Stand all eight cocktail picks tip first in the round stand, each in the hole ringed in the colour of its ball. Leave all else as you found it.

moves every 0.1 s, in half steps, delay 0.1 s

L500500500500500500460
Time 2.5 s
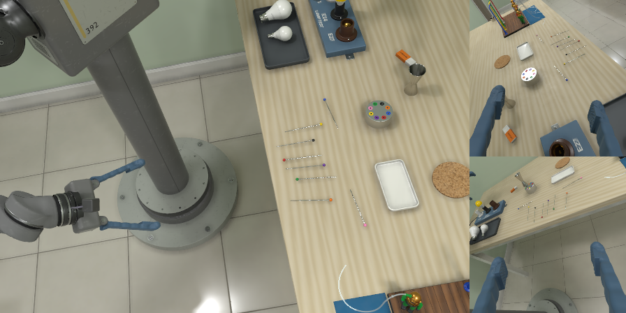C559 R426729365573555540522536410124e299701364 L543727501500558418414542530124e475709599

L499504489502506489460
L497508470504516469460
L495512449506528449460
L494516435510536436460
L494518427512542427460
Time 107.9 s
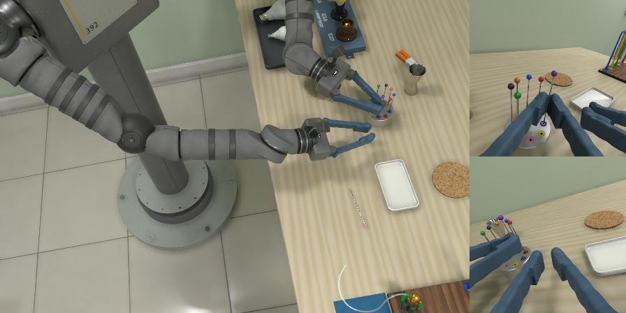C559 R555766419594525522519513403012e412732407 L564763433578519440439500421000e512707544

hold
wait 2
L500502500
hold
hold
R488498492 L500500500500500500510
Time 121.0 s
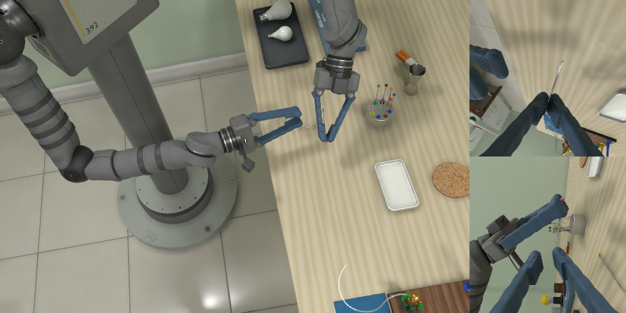C559 R512752427595500531506598483016e367761408 L525755410479569431594533504000e518681533

R568502497
R569498487 L500490506492494512500
R557496485501500501500
R536498490
R521498495
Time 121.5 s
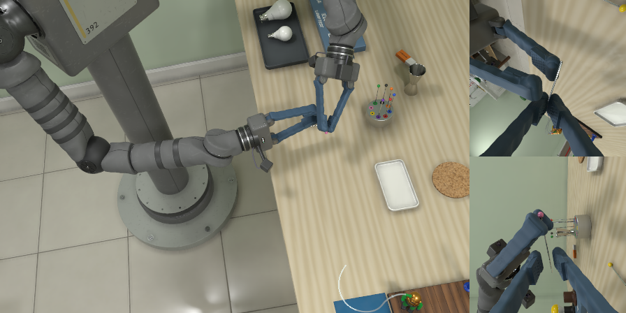C559 R522752427595497531506599490016e377758411 L525752413477559423588547509000e517686539

R508500497
hold
hold
hold
R500500500500500500484
hold
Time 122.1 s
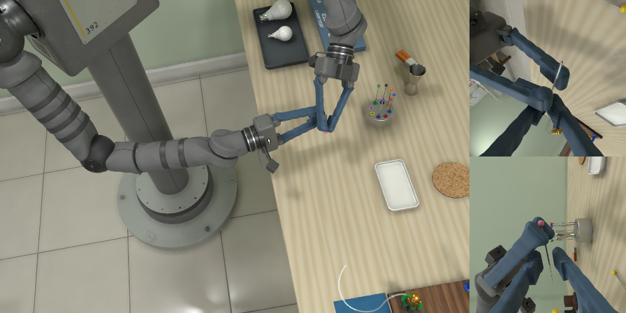C559 R525752426595498531505599490016e380757410 L525752413476559423588547509000e517686539

hold
hold
hold
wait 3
L500502500500500500506
hold
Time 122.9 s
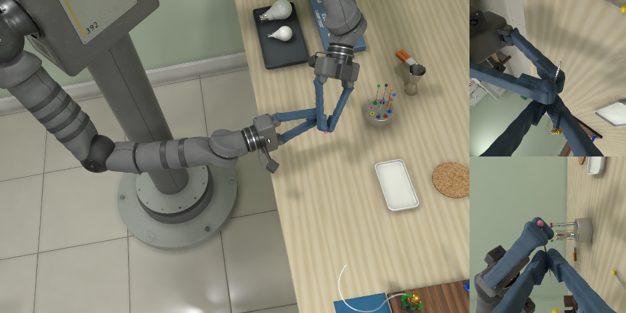C559 R525752426595498531505599490000e380757410 L525751413476559423588547509000e517686539

hold
hold
hold
hold
L507488504
L516468512e498498517
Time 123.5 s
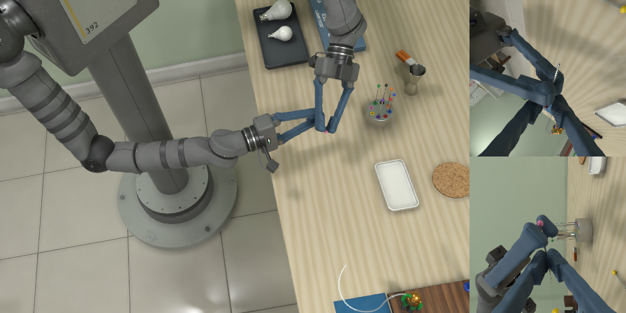C559 R525752426595498531506599490000e380757410 L525752413476559423588547509012e517686539

R507502504486502498500 L533454530501498496500e497490533
R519502512461504492500 L549454550504496487500e495480547
R535502521433504488500 L566468570507496477500e493470558
R550502529407506483500 L576480586508496470500e489466566
R561502534390504481500 L585496596511494464500
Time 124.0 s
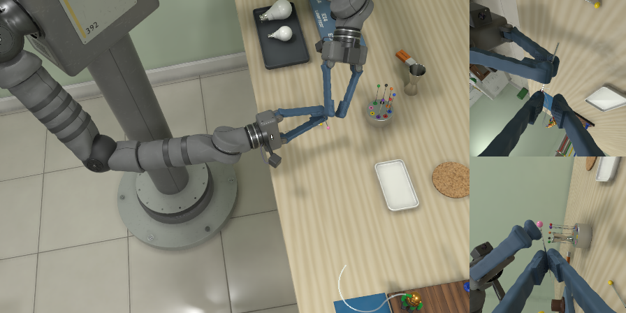C559 R529752429596501529510593464000e383755409 L534745422483562424591539512012e516682547

R571504538380504480500 L590506603512494460500
R578504542376500482500 L594516607515494457500
R584508541376498482500 L594524610516494455500
R587510541382498484500 L593530609518494457500
R587516538393496487500 L590534606518494459500e481490550
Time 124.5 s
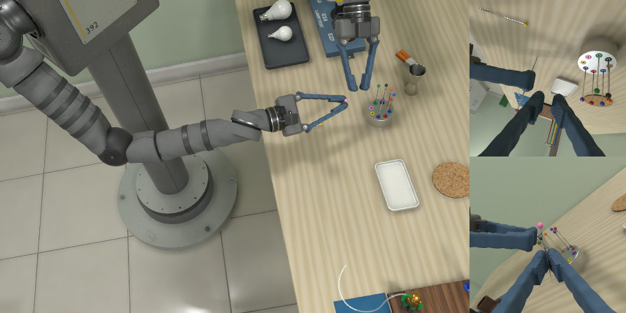C559 R544754436597510524519537409000e398747411 L552747442505571430598511518012e513679560

R585520537416496491500 L584536598518496462500
R582524531447498495500 L575538590517496467500
R572526522 L559534569513496474500
R552526512 L538522545509498484500
R533520500
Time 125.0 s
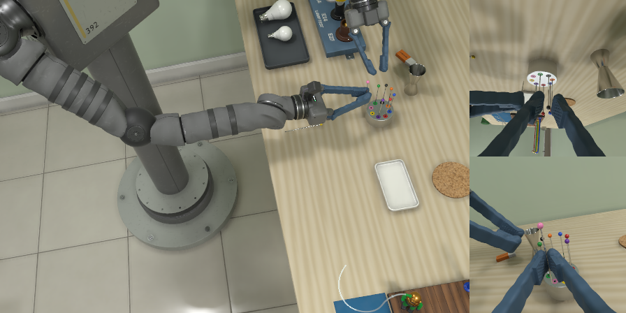C559 R558758443597514522522501402000e414733415 L565754458521575437597490520012e510679567

hold
R507506495499500501500
hold
hold
hold
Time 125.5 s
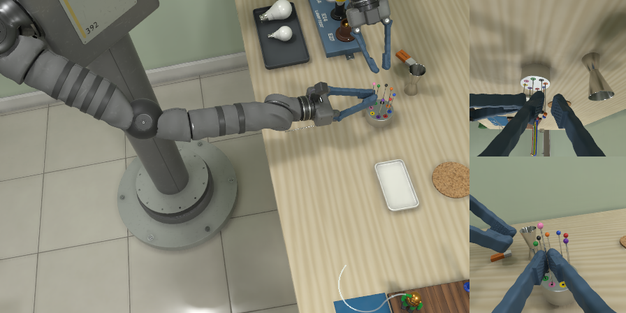C559 R560759442597514521522500402000e417730415 L566754459522575438597488520012e510679567

hold
R503500503500500503500
R507502504500500506500
R507504504
R506506503
R503508500
R500508500
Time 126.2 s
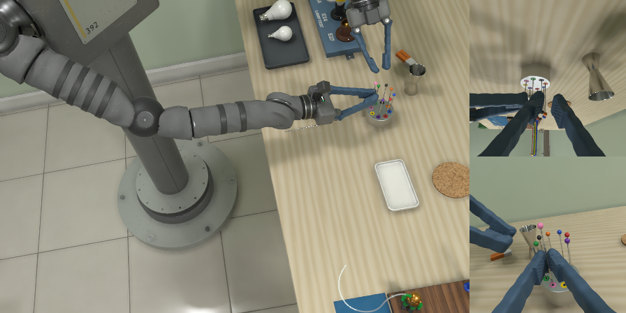C559 R561760442596517521522501402000e419728416 L566754459522575438597488520012e510679567

R500510500
R500508500
R500506500
hold
hold
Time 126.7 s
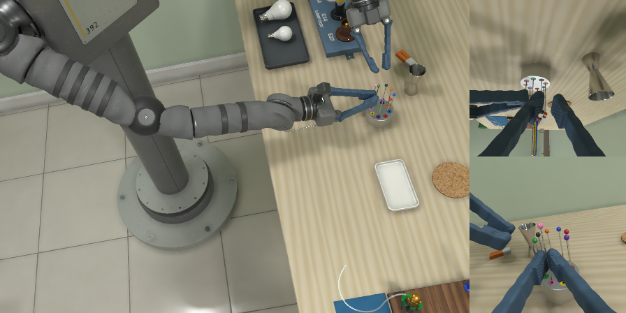C559 R561761442596517521522500402000e419727416 L566754459522575438597488520012e510679567

hold
R501516501
R501530501
R500538500
R500532500
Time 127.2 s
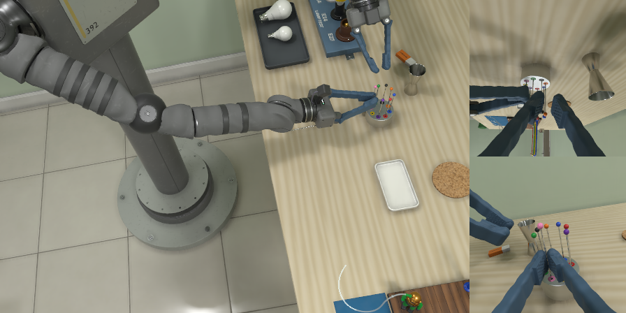C559 R561764443596517521522501402000e420726417 L566754459522575438597488520012e510679567

R499522499
hold
hold
hold
hold
R500500500500500500510 L487502494503490508495
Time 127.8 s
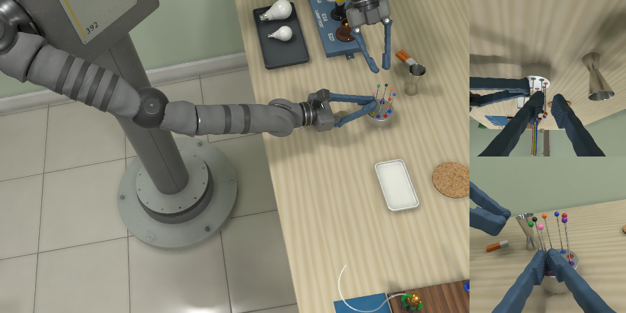C559 R561768443596517521522501402000e422724419 L566754459522575438597488520012e510679567

L473502489505482515500
L458502481507474525500
L449502478510468531500
L445506474512462535500
R499500501500500500492 L439506472514458535500
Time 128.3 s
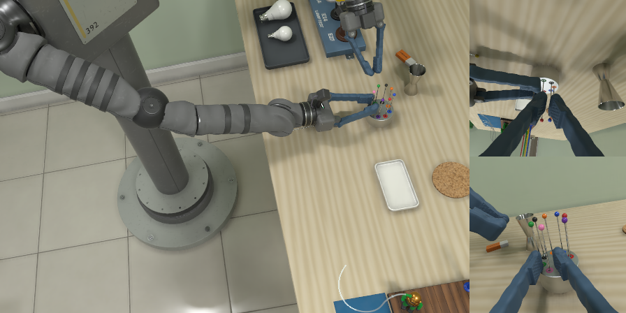C559 R561768443596517521522501402016e422724419 L560755456520580443594499533004e511677565

R489502501 L435508471514454535500e519472450
R476498497 L431510469516450536500
R459490492 L429510468516448536500
R443482483503500500500 L426512468519444536500
R420470463513498501500 L425516467520442534500
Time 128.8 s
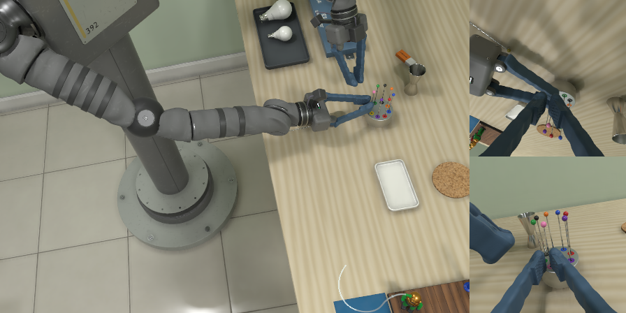C559 R557768443596517521522501402006e418729417 L547756451516589457578516561004e514673556

R405462438526498504500 L422518467521442533500
R386458418540496507500e375566408 L423522465520440532500
R374458410551496509500e373542387 L425522467520440529500
R364460403559494513500 L425526467522440526500
R359462402564494515500 L426528468522440523500e502472394
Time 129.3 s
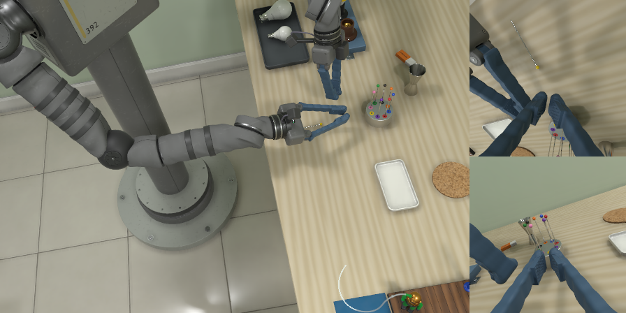C559 R536760428595516526522525406006e391747401 L531761443509597476541519589004e517667537

R356464399567492518500 L429532468522442520500
R358464401567492518500 L432536471522444517500
R362466402566490519500 L435542473521448516500
R371466407563490520500 L439544475520450513500
R381468414556490519500 L444550476519454512500e490518416
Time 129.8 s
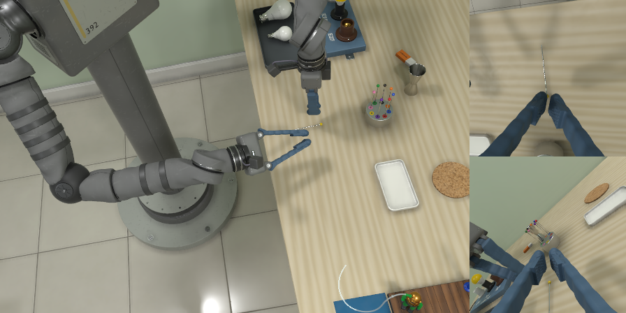C559 R512755410592515536520561423006e371746384 L520767438504599490508509599004e517664521

R397472426550492516500 L452550478517460508500e491530430
R428482448535494512500 L465538485512472505500e495530452
R459490471 Le496520475
R484496488510498504500
hold
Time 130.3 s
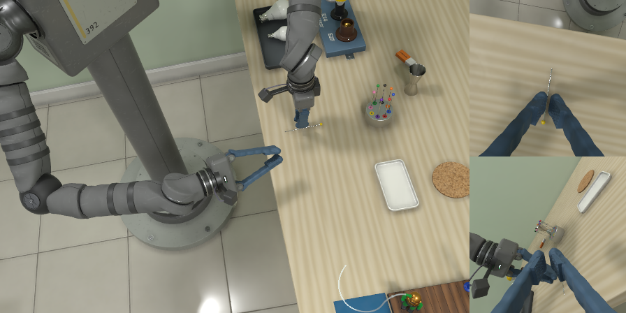C559 R496750398589513543516580442006e355743376 L512774435500600500486500599004e516668508

R499500499
hold
hold
R500500500500500500510 L538512505
L573522509500498500500
L581528512
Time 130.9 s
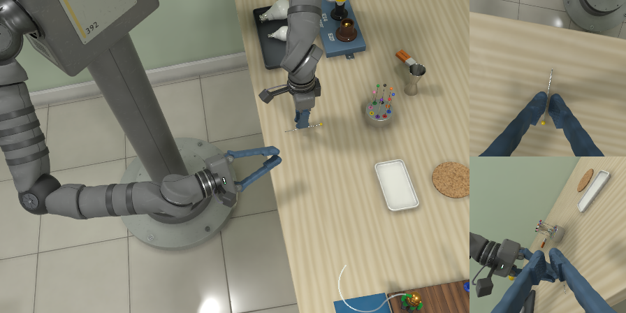C559 R496750398589513543516581443006e355743376 L516775435500600500486500599004e516670509

L564528510
R500500500 L536526505
L519526503
L511520502
L510512504
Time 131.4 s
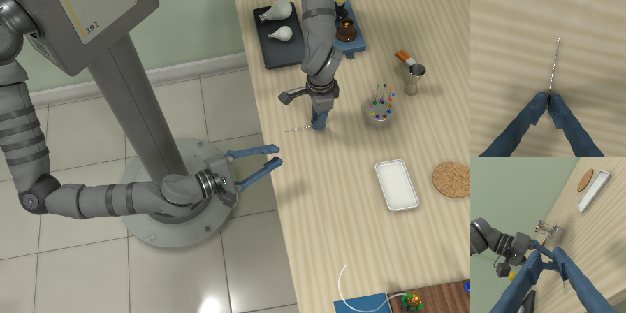C559 R496750398589513543516581443016e355743376 L524780437500600500485500599004e516674509

L509508502500500500497
L507508504
hold
hold
hold
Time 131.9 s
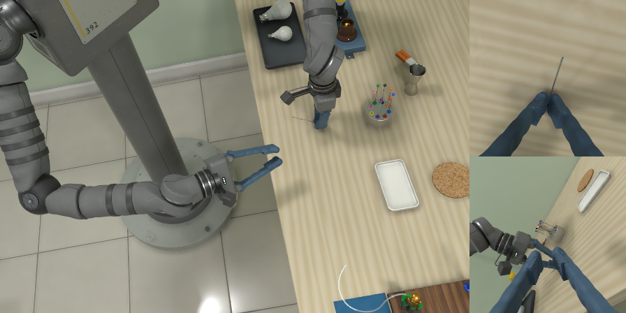C559 R496750398589513543516581443016e355743376 L525780437500600500485500599000e516674510

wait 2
R507498520516498503500 L499496501
R513492542534496507500 L500480500500504500500
R519488568554494512500 L497452489487522499500
R521482584567492515500 L494422473472546499500
R524480592576488520500 L491404457457570496500
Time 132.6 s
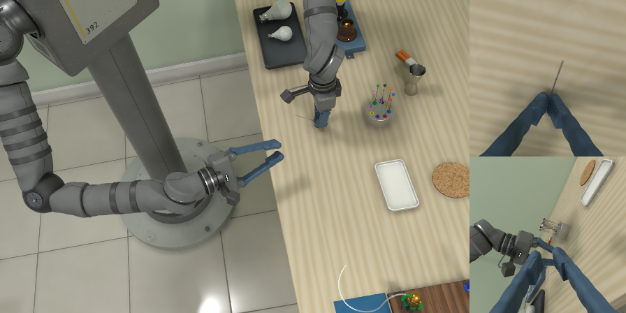C559 R498749404588508547514590459016e358746380 L525776436500600497490503599000e517672513

R526478596579486523500 L492400447446586491500
R527478598578484525500 L490400440440594483500
R529478596575482525500 L491406438436594475500
R533480589571482524500 L490412442439588469500
R538484577561484523500 L492422449445576469500e498524568
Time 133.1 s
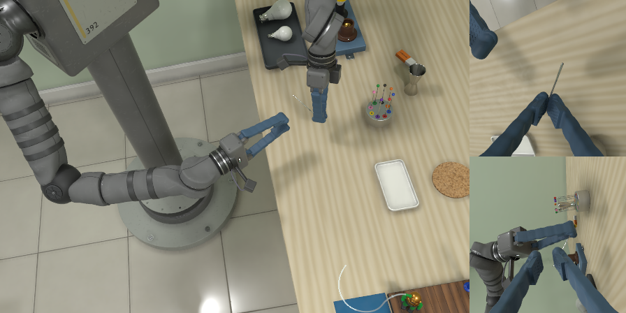C559 R502746421583497555502600503016e364750386 L523760427498594467539531586000e518674528

R554490557543488515500 L496446466462552476500
R570496536 L499468480477530487500
R572502519
R561504510
R540502504
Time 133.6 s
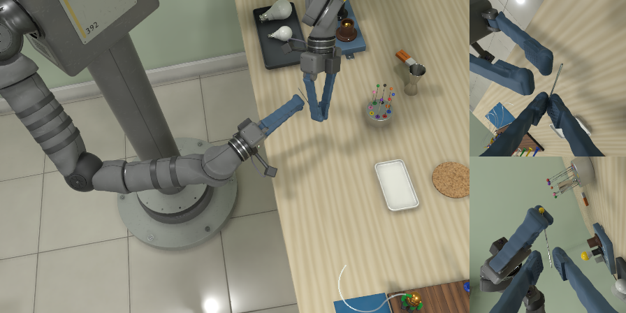C559 R513744432580488559491595531016e377751394 L522750420495584446570541558000e518677537

hold
R510500501
hold
hold
hold
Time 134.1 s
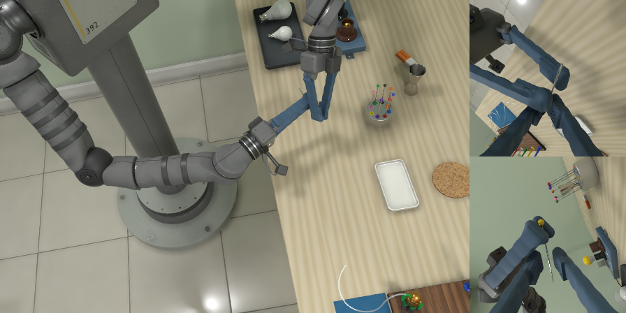C559 R518744432580488559491595531016e382749396 L522749420495584445570542557000e518677537

R500500500500500500484
hold
hold
hold
hold
hold
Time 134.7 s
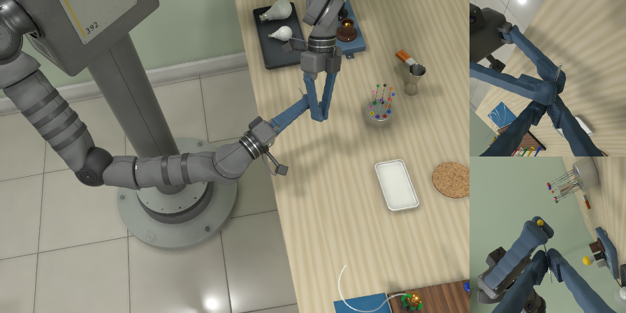C559 R518744432580488559491595531000e382749396 L522749420495584445570542557000e518677537

hold
hold
L500500500500500500506
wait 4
L500500500
L506488503
L516466506
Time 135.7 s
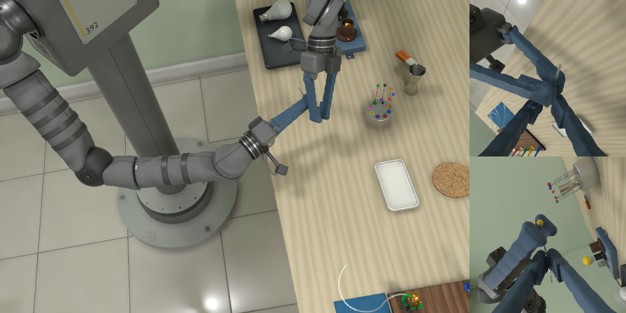C559 R518744432580488559491595531000e382749396 L522749420495584445570542557012e518677537

R507504498487504494500 L531454517503498497500
R521508500464514483500 L547458532505496494500
R540514501438522470500 L560474549509492490500
R554516503415530460500 L575492563512490487500
R567520507397532455500 L581508574515488484500
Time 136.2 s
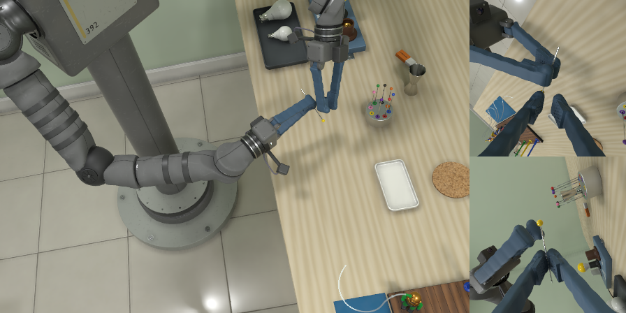C559 R520745432582491557499598518000e383749397 L528743424498585447570539559012e518674540

R577522508383534453500 L589524581516486482500
R584522509375534456500 L595536586517484481500e494496533
R588524510368532458500 L596546587517484481500
R588522510369528465500e567460510 L595552586517484481500
R585522510377524472500e567468534 L587558582517486481500
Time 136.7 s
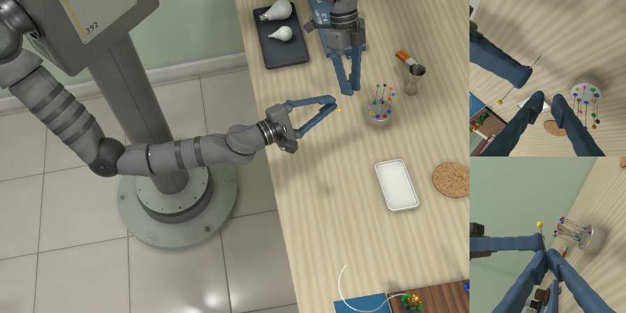C559 R534750434591502541523580445000e391747402 L545747439512589456568525569012e516673547

R583522510387520479500e566478558 L583560578517486481500
R581526509396516484500e567480577 L580564575516486482500
R583532510407512489500e572472579 L579566574516486482500
R580532516436508493500e580446554 L573570572515486484500
R574532516462504498500 L564566561513488485500
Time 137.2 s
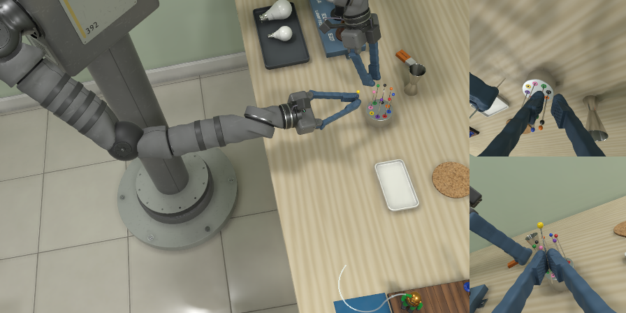C559 R552755436597512523521511403000e407740413 L562760455527591469563508577012e516677550

R557530511 L545548543
R540524498
R521516489
R509506490500502500500
hold
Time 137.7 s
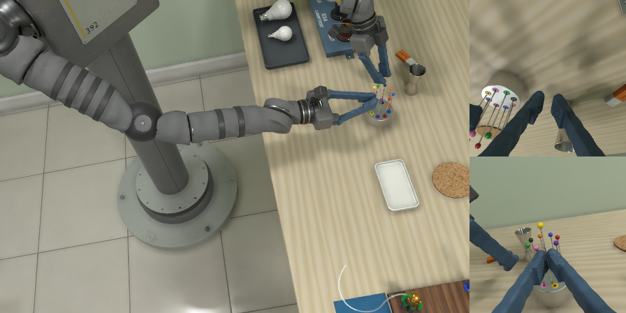C559 R560759438597513520520500402000e418728413 L569767462533591474560501580012e516679550

R500500497500502500500
hold
R500502500
hold
hold
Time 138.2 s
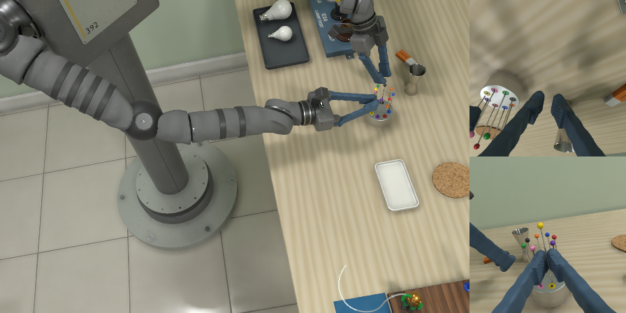C559 R561759438597513519519500402000e418728413 L569767462533591475560501580012e516679550

hold
R501500501500500503500
R502502504499500507500
R502504504
R500506503
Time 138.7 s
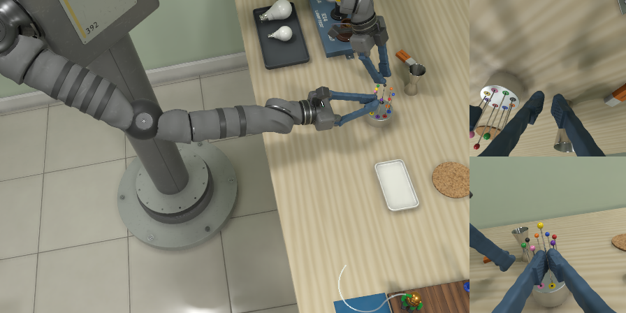C559 R561760438597515519519500402000e418728414 L569767462533591475560501580012e516679550

R500508500
R500508500
R500508500
R500510500
hold
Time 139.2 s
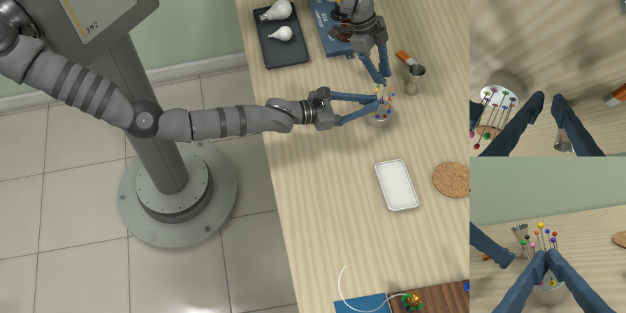C559 R561761438597516519519500402000e418728415 L569767462533591475560501580012e516679550

hold
hold
hold
hold
R500516500
R500530500
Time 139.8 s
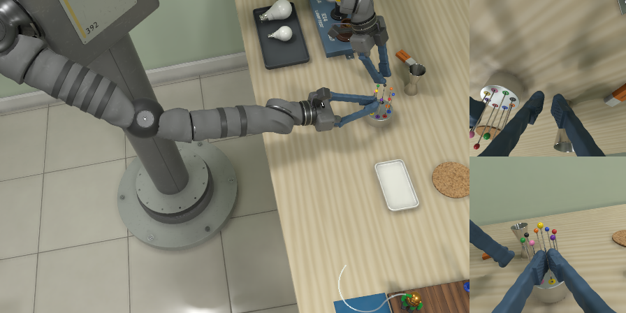C559 R561762438597516519519500402000e419727414 L569767462533591475560501580012e516679550

R500536500
R500532500
R501520499
hold
hold
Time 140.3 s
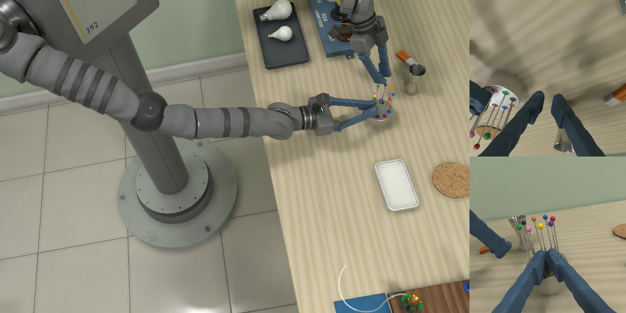C559 R561767438597516519519500402000e421724417 L569767462533591475560501580012e516679550

hold
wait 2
R500500500500500500510 L492492506500500500540
L484484512500500500540
L475474518500500500540
L470470521500500500540
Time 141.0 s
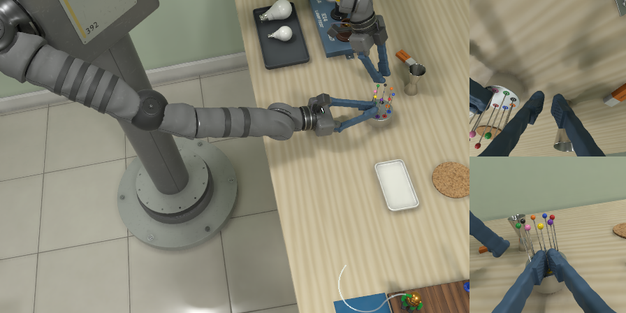C559 R561768438597517519519500402000e422723417 L568766463533591475560501580012e515678553

R500500500500500500506 L466464523500500500540
R497502503 L464462527500500500524
R487502502501500501500 L462460527
R476500500 L462460527
R464494497 L463464526
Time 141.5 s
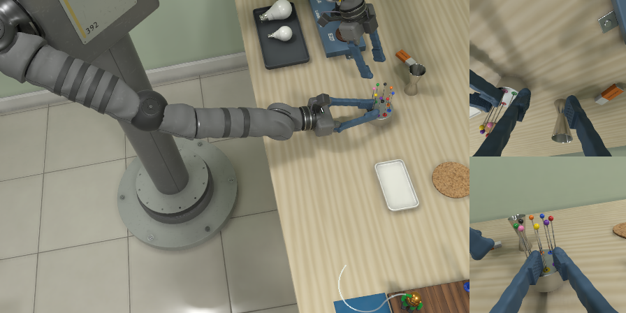C559 R561768438597517519519500402016e421724417 L562760467533591474560501580057e513676559

R456484501500498500500 L466466523
R450474490e412612531 L471470523
R442460480 L473472521
R436452472 L474474520
R433448469 L473474518
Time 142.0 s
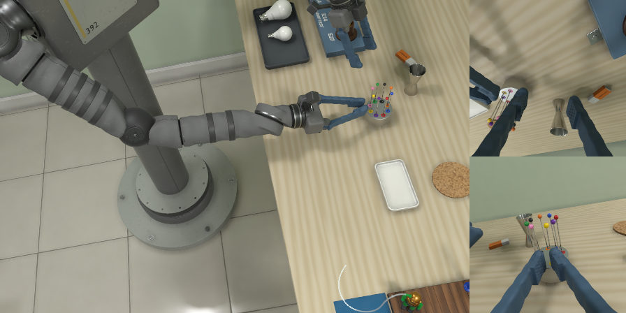C559 R552764439596517521521501402007e405744419 L555753472533591474560501580059e510675567

R436446475 L473474518
R450456484 L478478515
R470470492
R484486497500502500500
hold
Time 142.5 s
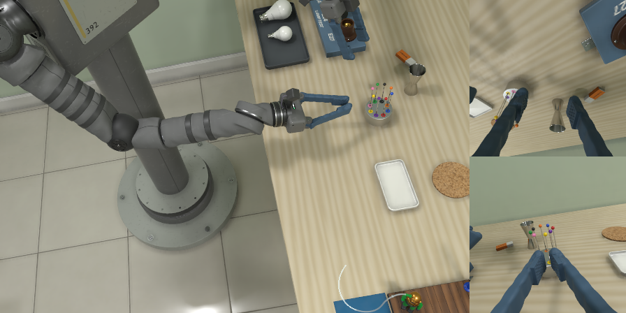C559 R542756435597517520520500402007e396752422 L551749475533591474560501580059e508674571

hold
hold
hold
hold
R474486496500500500540
R449470491500500500540
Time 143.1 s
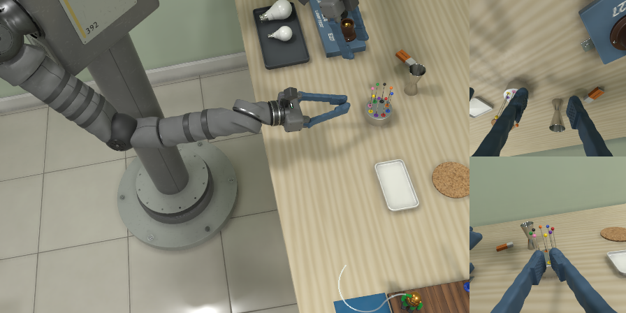C559 R541755435597517519519500402007e395752423 L551749475533591474560501580059e508674571

R424458488500500500540
R419456488500500500540
R439466493500500500540
R464478495501500499540
hold
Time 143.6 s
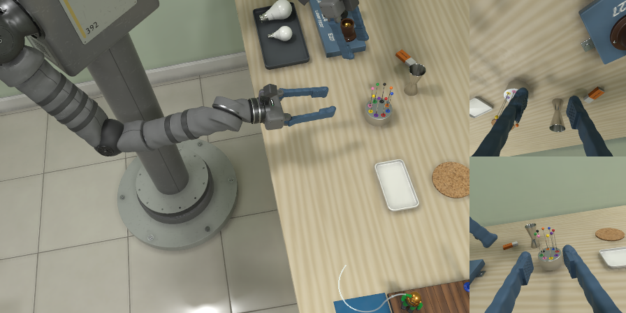C559 R529749433597517519519500402047e386758423 L551749475533591474560501580059e508674571

hold
R497500500
hold
hold
hold
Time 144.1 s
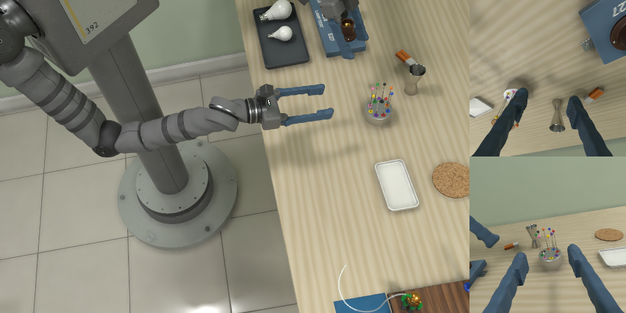C559 R528748433597517519519501402060e384759422 L551749475533591474560501580059e508674571

hold
hold
hold
hold
hold
